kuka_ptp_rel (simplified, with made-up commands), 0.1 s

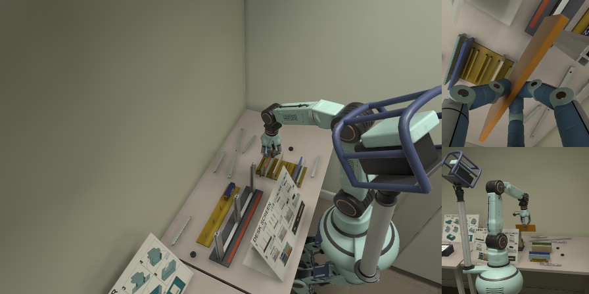R joints 30 -1 113 6 59 -22, 327 -189 257, 1 -1 -100, 98 -19 1, 4, tips 0 -14 146, 6 5 144, -6 5 144. Torso joints 224. Base. Camera 229 728 1266, 24 -65 -72, -96 -27 -8

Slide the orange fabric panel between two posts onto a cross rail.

PTP_REL {A1 -2.88, A2 -0.73, A3 -1.62, A4 -0.83, A5 2.22, A6 3.38}
GRIP(0.0)
